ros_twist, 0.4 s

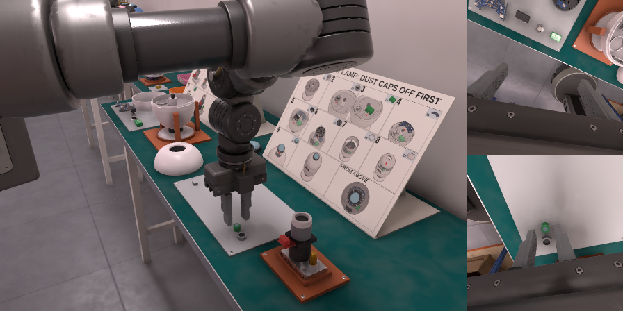R 452 -207 859, 0 0 -100, 98 -20 0, 27. L 529 481 1053, 0 0 -100, 0 -100 0, 110. Camera 47 -710 1315, 56 70 -45, 78 -63 -2

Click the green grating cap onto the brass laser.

right_twist: {linear: {x: 0.001, y: -0.001, z: -0.037}, angular: {x: 0.00, y: 0.00, z: 0.00}}
right_gripper: {position: 0.027}
left_twist: {linear: {x: 0.000, y: 0.000, z: 0.000}, angular: {x: 0.00, y: 0.00, z: 0.00}}
left_gripper: {position: 0.110}
